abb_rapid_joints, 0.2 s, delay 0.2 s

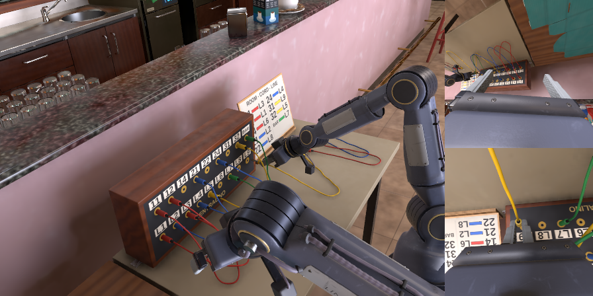R joints -27 22 -36 109 13 1 -23, 587 -260 85, 77 -1 -64, 1 100 0, 12. L joints -21 -28 -17 91 -10 84 -32, 312 331 326, 53 -28 -80, 47 88 0, 110. Torso joints 323. Base. Camera 3 719 832, 53 -68 -51, -81 -57 -8
T_ROB_R: MoveAbsJ [-26.7,22.3,-35.8,109.0,13.4,0.7,-22.8], vmax, fine, tool0;
T_ROB_R: g_MoveTo 12.0;
T_ROB_L: MoveAbsJ [-20.7,-28.0,-16.8,91.1,-10.3,83.6,-31.8], vmax, fine, tool0;
T_ROB_L: g_MoveTo 110.0;
Set_torso [322.6];
Set_base [0.0,0.0,0.0];

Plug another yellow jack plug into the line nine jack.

T_ROB_R: MoveAbsJ [-29.5,23.2,-37.9,108.9,14.0,0.6,-21.9], vmax, fine, tool0;
T_ROB_R: g_MoveTo 0.5;
Set_base [0.2,0.0,0.0];
